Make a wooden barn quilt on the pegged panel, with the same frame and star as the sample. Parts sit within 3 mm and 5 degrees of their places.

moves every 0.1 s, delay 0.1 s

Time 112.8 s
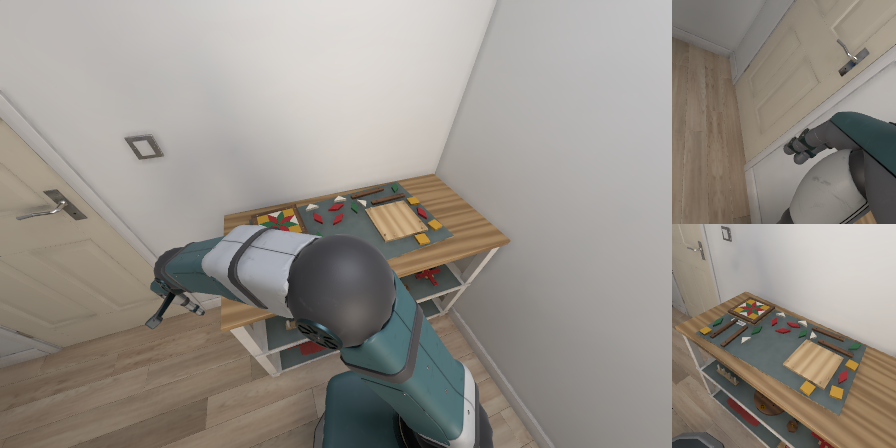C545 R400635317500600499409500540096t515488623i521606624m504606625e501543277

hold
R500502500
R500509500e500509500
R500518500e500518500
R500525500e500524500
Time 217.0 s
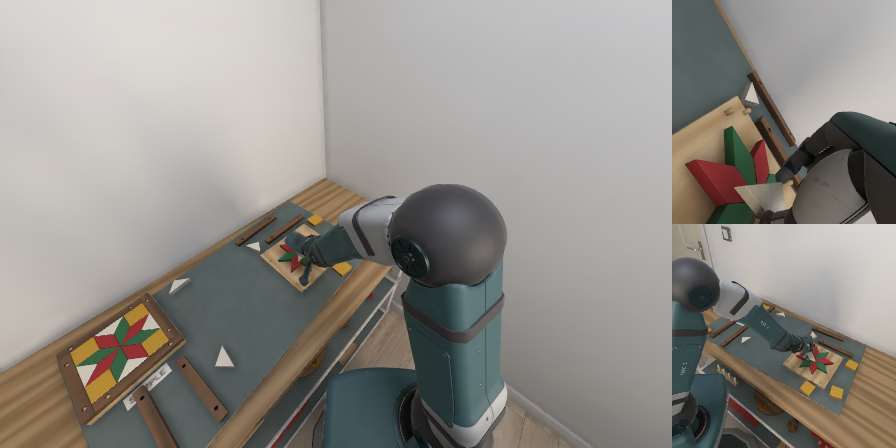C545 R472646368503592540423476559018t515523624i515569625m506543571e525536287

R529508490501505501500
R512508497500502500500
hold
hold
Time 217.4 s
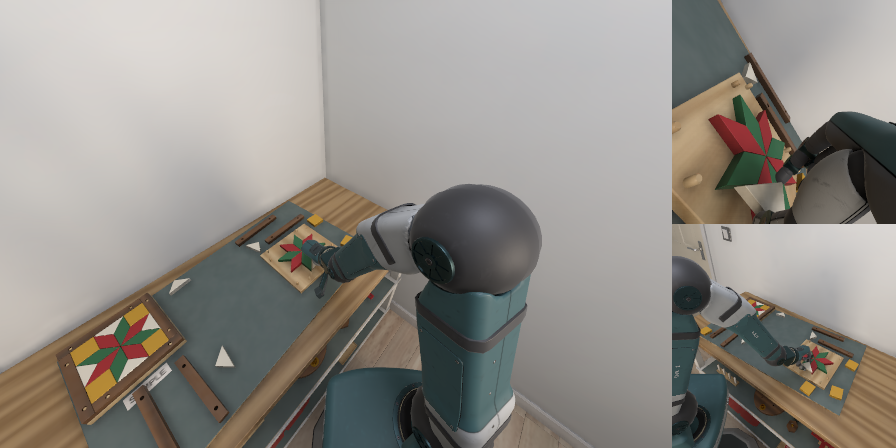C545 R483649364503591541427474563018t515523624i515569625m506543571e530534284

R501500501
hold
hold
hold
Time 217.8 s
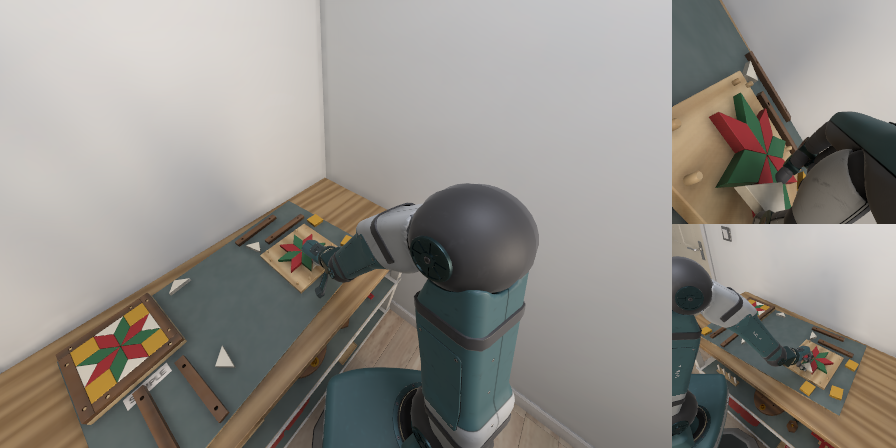C545 R483649364503591541427474563018t515523624i515569625m506543571e529534285

R499502500499500500500
R498504500499501501500
R498507500
R500510500
R500509500
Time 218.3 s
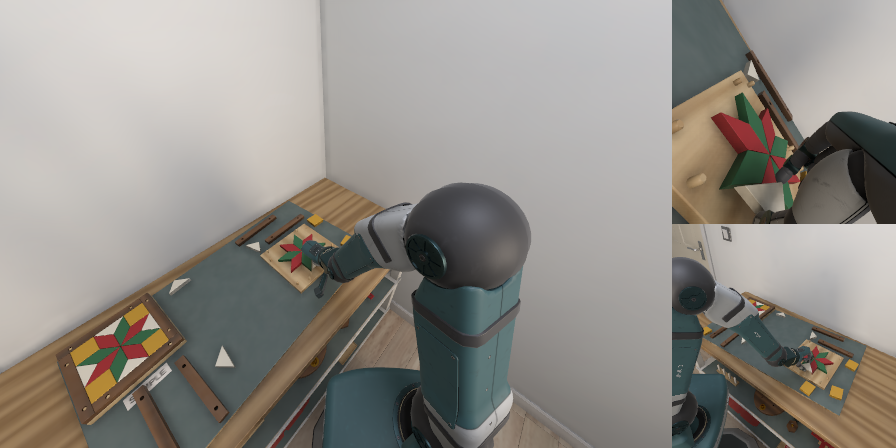C545 R482651364503592540428474564018t515523624i515569625m506543571e528535286

R499506500
R499503501
R499502501500500500500
R499501501
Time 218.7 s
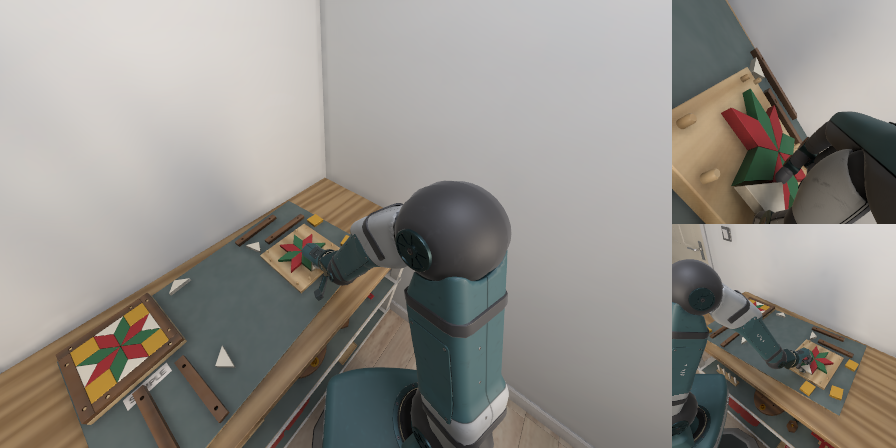C545 R482654364503592540428474564018t515523624i515569625m506543571e527536289

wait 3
Rt500502500i500499500
R500499500t501500500i500499500
Rt500498500i500502500
Rt500495500i500504500
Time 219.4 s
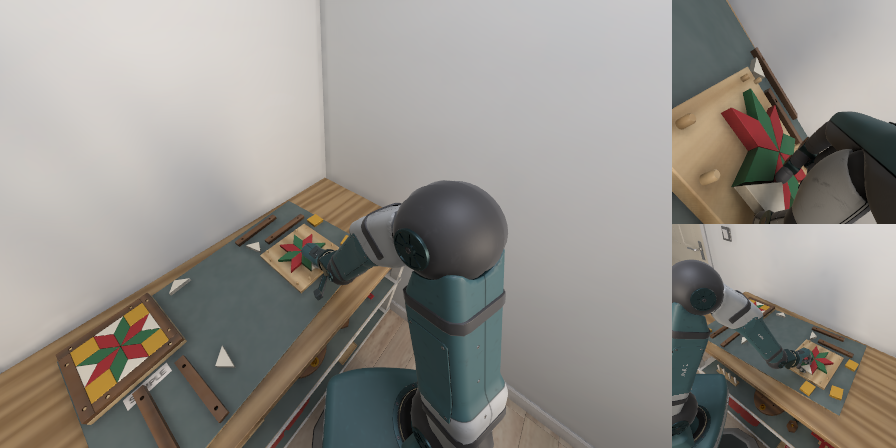C545 R482654365502592540428474564019t515522625i515570625m506543571e527536289

Ri500504500
Rt500498500i500504500m500500501
Rm500500502
Rm500500503
R500495500
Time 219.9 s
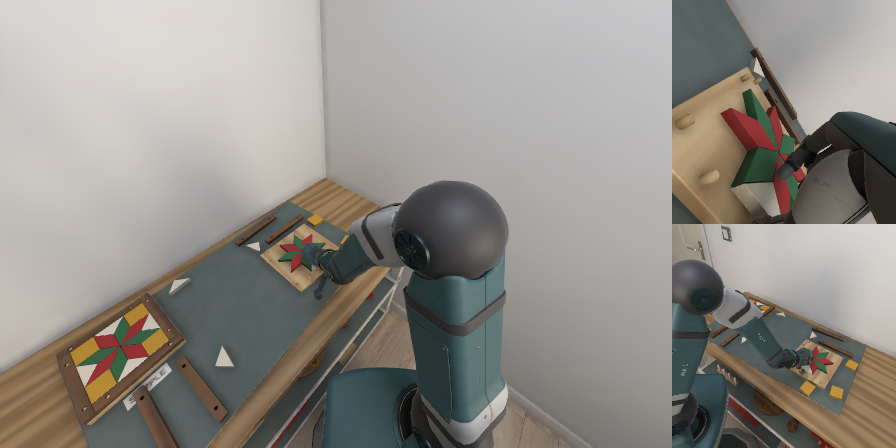C545 R482654365502592540428474564025t515518625i515574625m506543572e527536289

R500487500
R490482502498499500500
R472482506495498501500
R452487509493497502500
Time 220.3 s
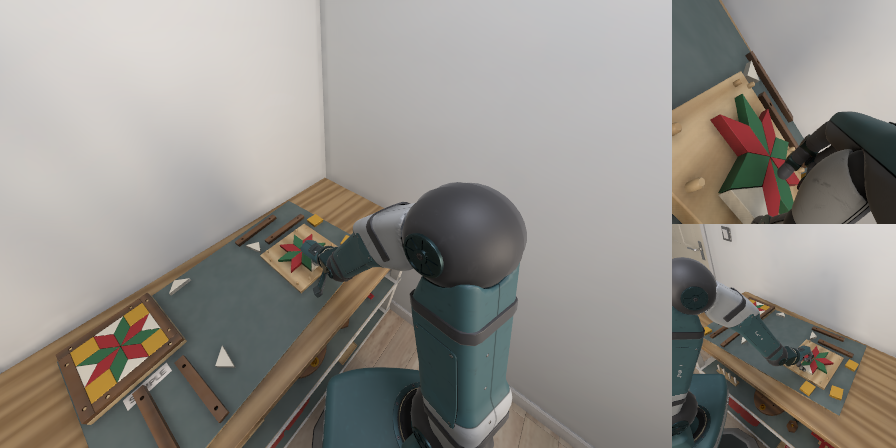C545 R480649365502592539427475564026t515519625i515575625m506543574e528535286

R439494509491496502500
R433498506490496502500
R430499502491496502500
R429499497491496502500
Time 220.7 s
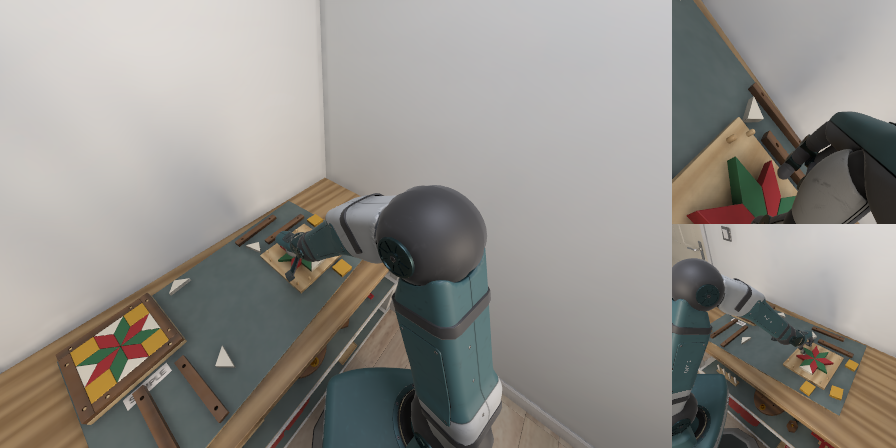C545 R458646368499596528425481563026t515519625i515575625m506543574e521538289

R429500493492496502500
R430500490492497502500
R431500487492497502500
R431500483492497501500
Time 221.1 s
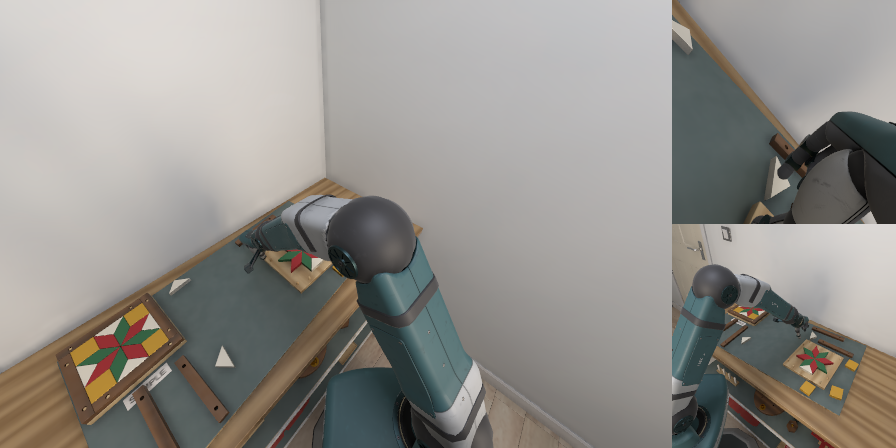C545 R426646365495599514421488561026t515519625i515575625m506543574e505548295

R432500480493497501500
R433500477493497501500
R434500474493498501500
R436501471493498501500
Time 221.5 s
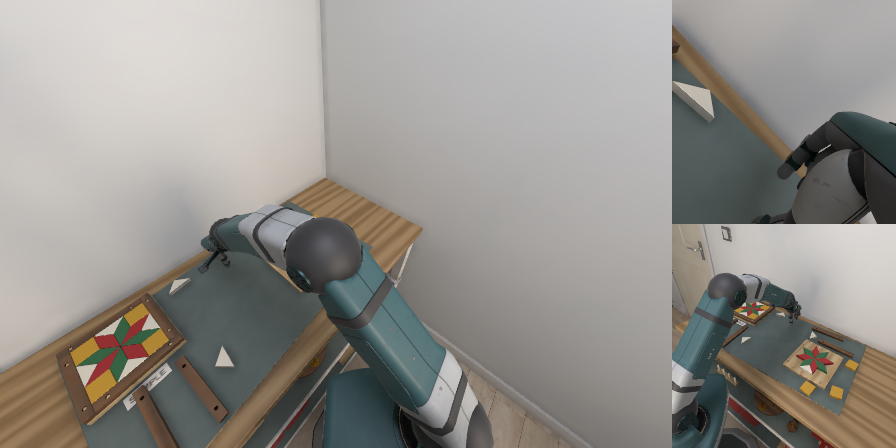C545 R402646358495600504419493559026t515519625i515575625m506543574e494556296

R437502469494498501500
R443507469495498501500
R452516472496498501500
R467521479497499500500
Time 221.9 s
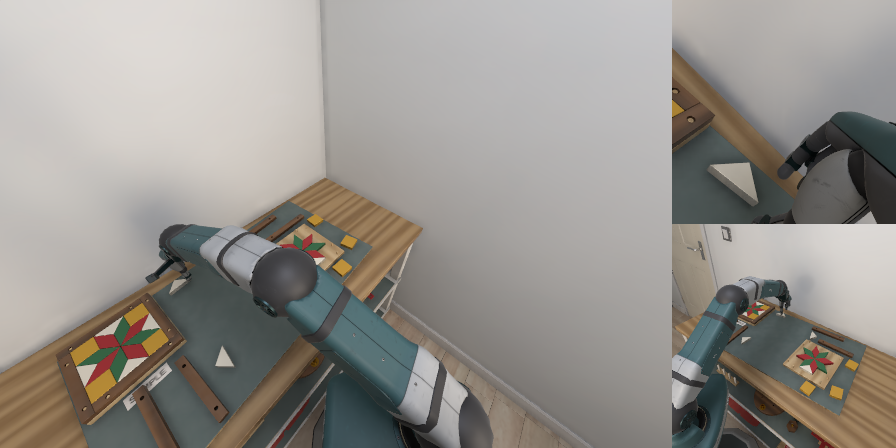C545 R377647346495600495417499556026t515519625i515575625m506543574e480572294

R485519489
R496513497
hold
hold
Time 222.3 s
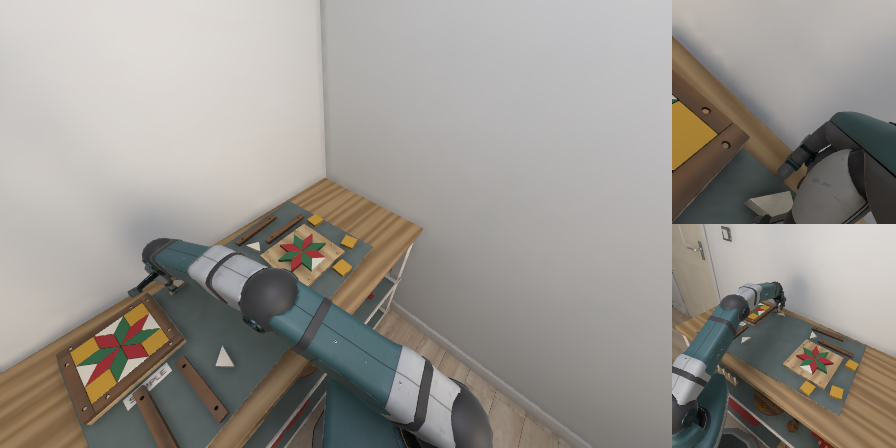C545 R368655340495600492417501556026t515519625i515575625m506543574e474582294

hold
hold
R501501500t500506500i500495500
R501502500
Ri500495500
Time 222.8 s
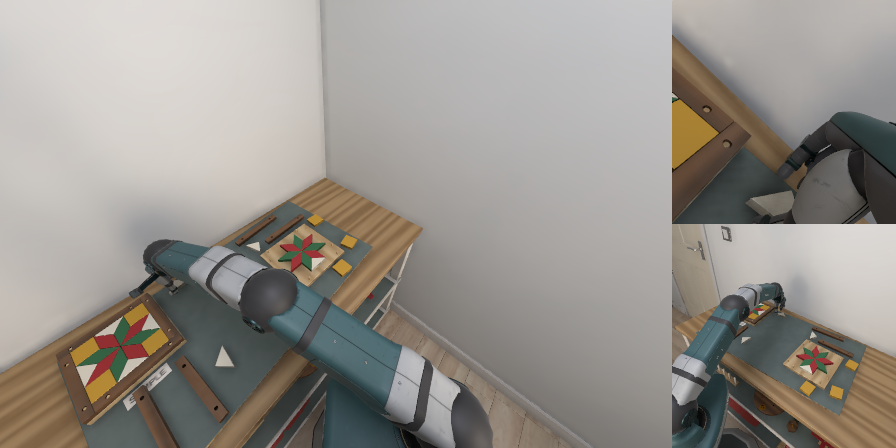C545 R368655340495600492417500556024t515520625i515574625m506543574e474582294

R500501500t500504500i500495500
R500501500t500502499i500497499m500500499
R500502500t500502500i500497500m500500501
R501504500t500502500i500498500m500500499
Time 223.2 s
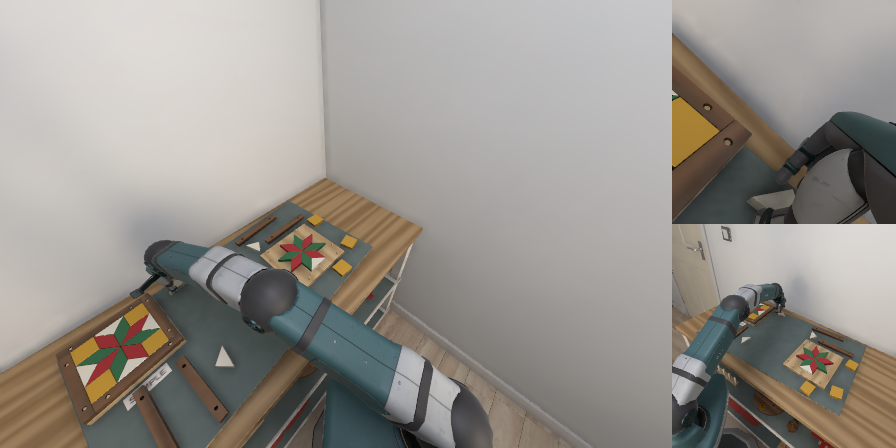C545 R368656340495600492417500556015t515526624i515568625m506543573e474582294

R501506500t500502500m500500498
R500507500i500498500m500501500
R500506500500501501500t500499500i499500500
R500504502497506503500t500499500i500501500m500500502
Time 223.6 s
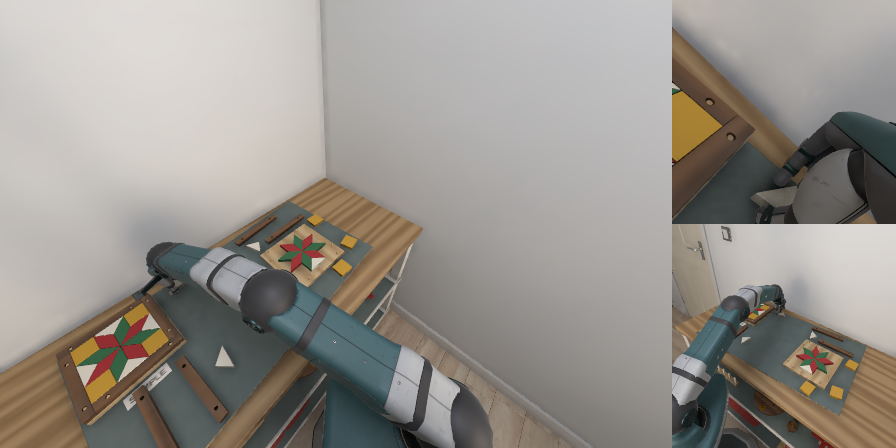C545 R368658340495600492417500556012t516528624i516566625m506543572e474583294

R501501504494511505500
R501500506492514506500
R501500506492514507500
R501500506492514508500
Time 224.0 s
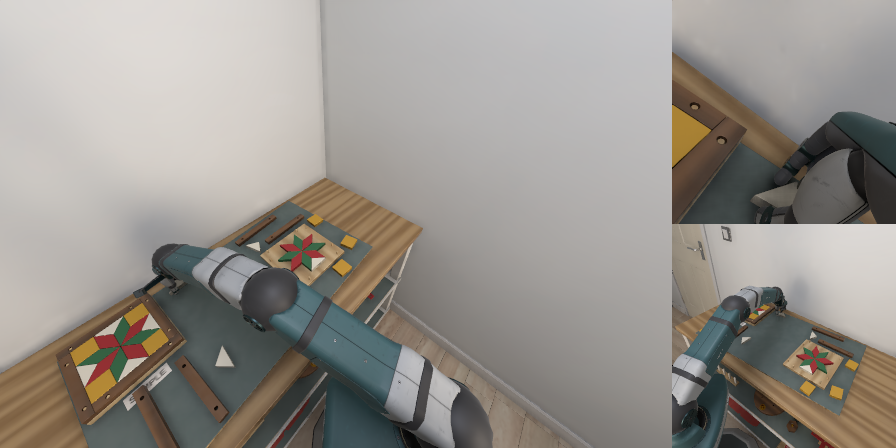C545 R368659342486598484426500568014t515527624i516567625m506543574e474582295

R502500506493514509500
R503500506493513509500
R503500505493513509500
R503501504493513510500
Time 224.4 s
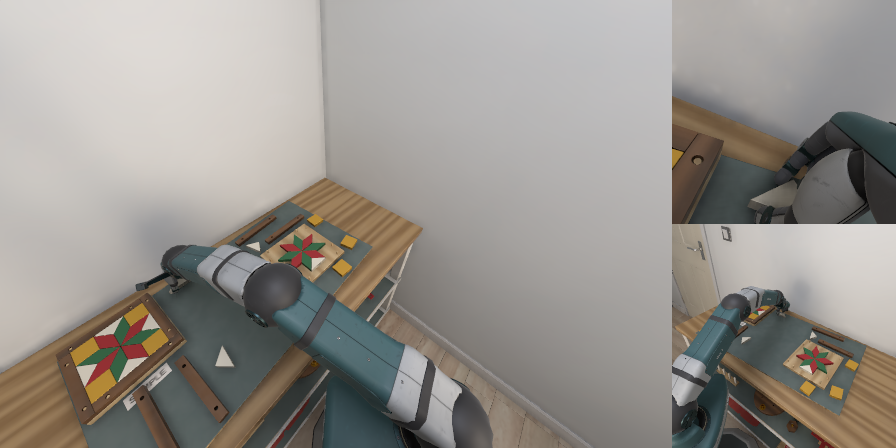C545 R368659344471593479441500581014t515527624i516567625m506543574e476579295

R503501504493512511500
R503501504494512512500
R503501504494511512500
R503501504495510512500
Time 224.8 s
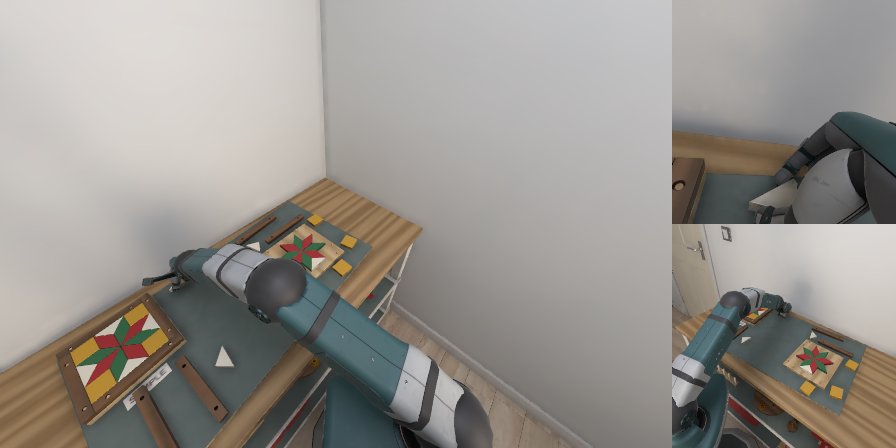C545 R368659345455586477454500589014t515527624i516567625m506543574e478576295

R503500503496508511500
R503494502497505507500
R501485501499501502500
R499473501503495493500
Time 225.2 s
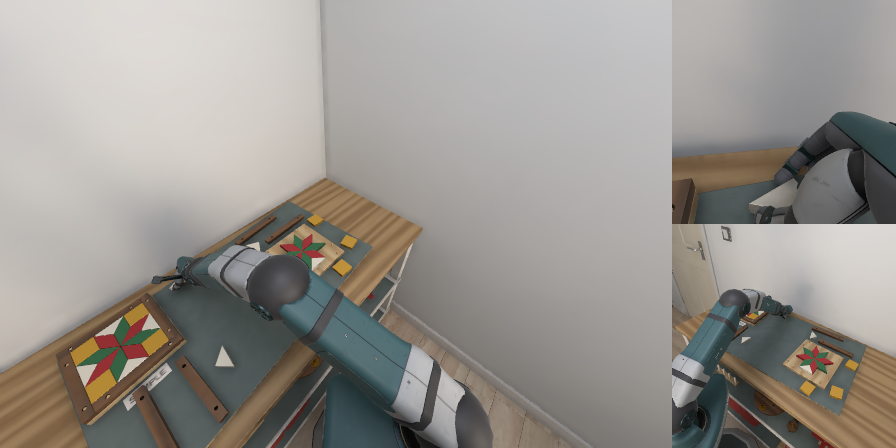C545 R369658346440577478465500594014t515527624i516567625m506543574e479573295

R498468502506490486500
R498473502510484481500
R498483503512479478500
R498492502514476479500
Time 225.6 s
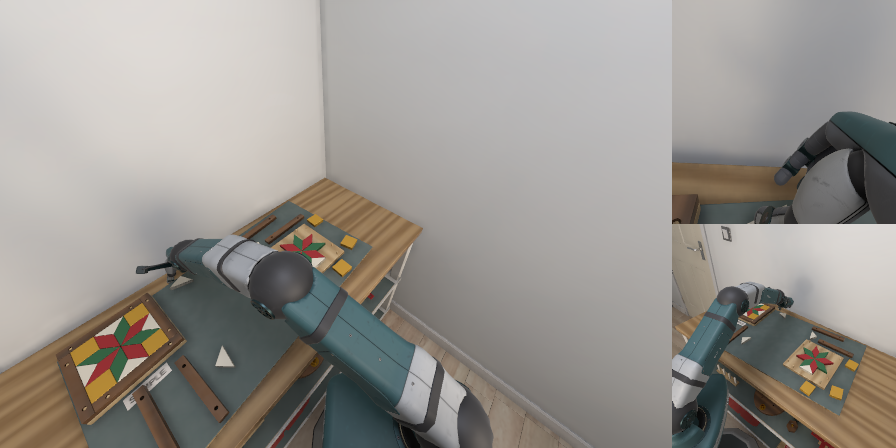C545 R369647347461589478450499586014t515527624i516567625m506543574e479574295

R499497502514475481500
R500499502515474484500
R500499502516473486500
R500500501517472488500
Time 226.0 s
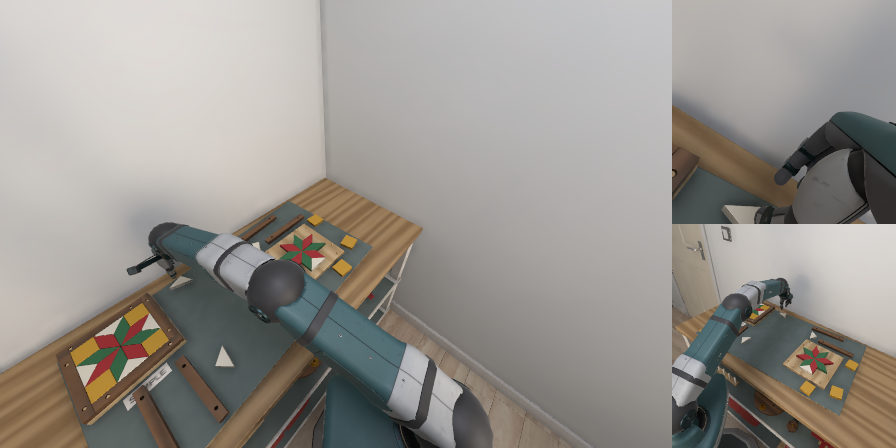C545 R370646348489599487425500566014t515527624i516567625m506543574e476580296

R500500500518472490500
R501500500519472492500
R502500500520472494500
R504503499522473496500
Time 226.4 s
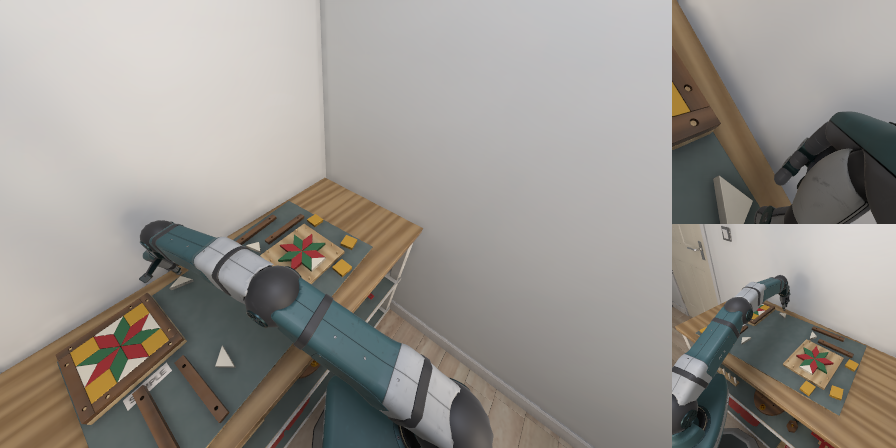C545 R371646350504599512405500532014t515527624i516567625m506543574e475584296

R504508499522475497500
R504520499521479499500
R503529500517484500500
R503522500510491500500
